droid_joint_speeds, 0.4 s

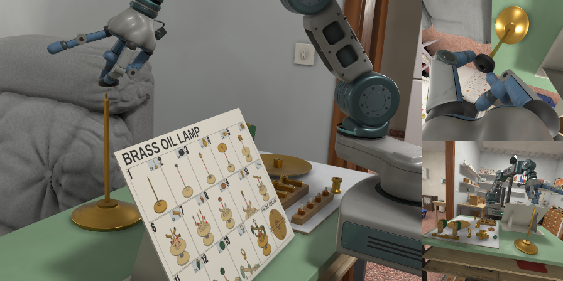R joints 29 -66 28 62 -3 64 -100, 640 261 312, 33 27 -90, -75 65 -8, 33, tips 0 -58 158, -24 0 99, 0 -6 143, -126 0 136. Torso joints 586. Base. Camera -134 1074 498, 52 -81 -26, -84 -55 4

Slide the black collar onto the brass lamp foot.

[0.11, -0.06, 0.00, 0.09, -0.18, -0.19, 0.12, 0.89, 0.000, 0.000, 0.000, 0.000, 0.000, 0.000, 0.000, 0.000, 0.000, 0.000, 0.000, 0.000, 0.000, 0.000, 0.000, 0.000]
